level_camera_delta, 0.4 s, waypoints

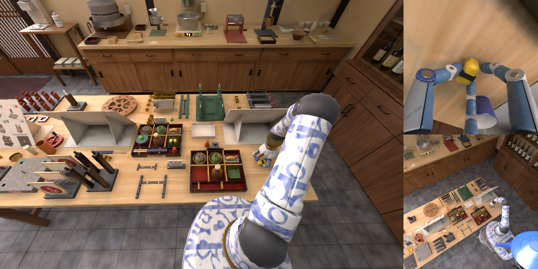R 348 797 456, 1 100 0, -12 0 99, 35, tips 0 -25 147, 23 14 147, -21 13 147. Base. Camera 825, 0 77 63, 100 0 0

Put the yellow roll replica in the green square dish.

R500500500500500500474t500518492i484488492m516487491 B500501500
